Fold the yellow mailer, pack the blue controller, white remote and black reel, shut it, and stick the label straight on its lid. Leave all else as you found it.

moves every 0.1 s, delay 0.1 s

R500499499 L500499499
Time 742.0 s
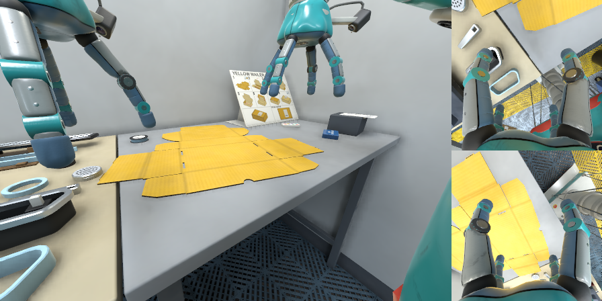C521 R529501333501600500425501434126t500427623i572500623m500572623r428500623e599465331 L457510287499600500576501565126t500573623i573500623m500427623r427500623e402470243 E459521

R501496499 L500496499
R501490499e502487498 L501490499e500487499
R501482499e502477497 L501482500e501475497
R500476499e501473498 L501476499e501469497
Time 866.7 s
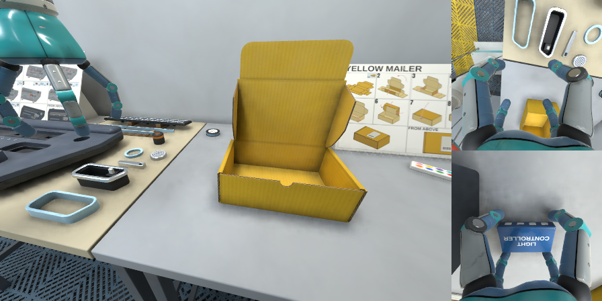C529 R622564291500600500414500552089t500447623i550500623m500549623r448500623e641471233 L436520311500600500429500571091t500552623i552500623m500448623r448500623e372478279 E500529

Rt500503500i495500500m500495500r505500500
Rt500503500i495500500m500495500r505500500
Rt500503500i495500500m500495500r505500500
Rt500503500i499500500m500500499r505500500
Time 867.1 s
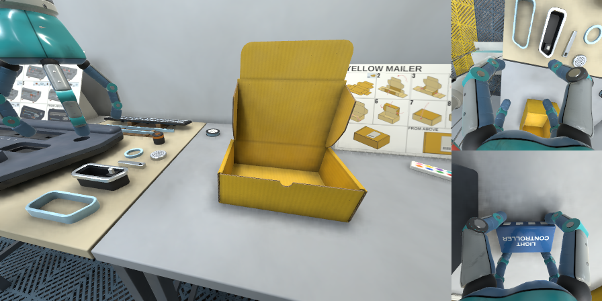C529 R622564291500600500415500552081t500451623i545500623m500545623r453500623e641471233 L436520311500600500429500571091t500552623i552500623m500448623r448500623e372478279 E500529

Rt500504500i501500500m500501500r505500500
Rt500505500r505500500
Rt500505500r499500500
Rt500503500i493500500m500493500r505500500
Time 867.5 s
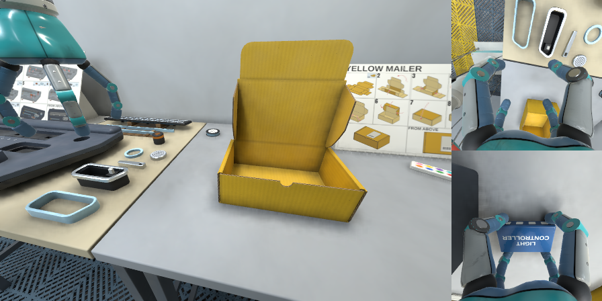C529 R622564291500600500414500552078t500454623i546500623m500546623r456500623e641471233 L436520311500600500429500571091t500552623i552500623m500448623r448500623e372478279 E500529

Rt500507499i487500499m500487499r512500498
Rt500511498i483500497m500482497r519500496
Rm500484497r517500496
R500498500r516500497
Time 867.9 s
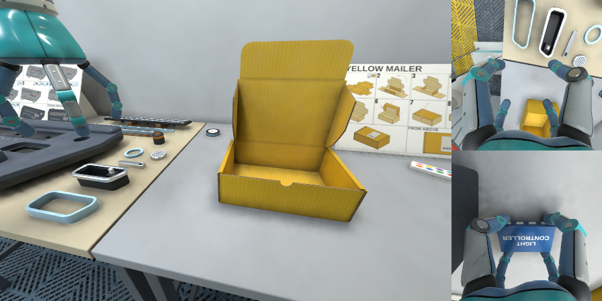C529 R622564291500600500415500552073t500456623i543500623m500543623r458500623e641471233 L436520311500600500429500571091t500552623i552500623m500448623r448500623e372478279 E500529

hold
hold
hold
R500490499
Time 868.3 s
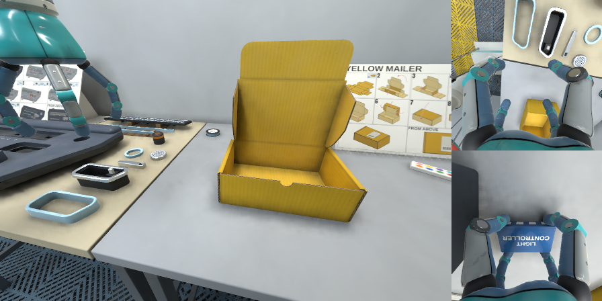C529 R622564291500600500415500552073t500456623i543500623m500543623r458500623e641471233 L436520311500600500429500571091t500552623i552500623m500448623r448500623e372478279 E500529

R500479499
R500467500
R500458500
R500454499
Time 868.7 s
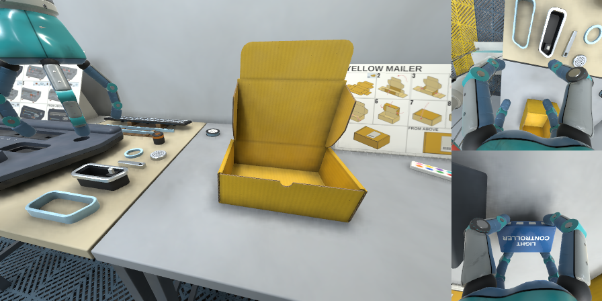C529 R622556291500600500415500552073t500456623i543500623m500543623r458500623e641466231 L436520311500600500429500571091t500552623i552500623m500448623r448500623e372478279 E500529

R500456499
R500473499
hold
Ri486499498m499485498
